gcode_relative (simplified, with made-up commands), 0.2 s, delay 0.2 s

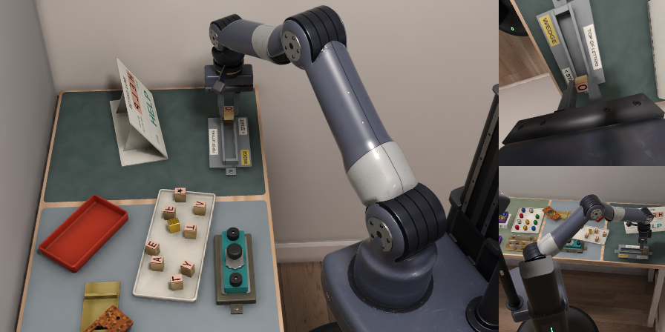R 144 -588 75, 0 0 -100, 93 -36 0, 23. Base. Camera 670 630 1252, -30 -63 -72, -91 42 2

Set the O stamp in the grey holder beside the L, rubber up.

G91 G1 X0.8 Y-0.3 Z-4.8 A0.0 B0.0 C0.0 S12.9
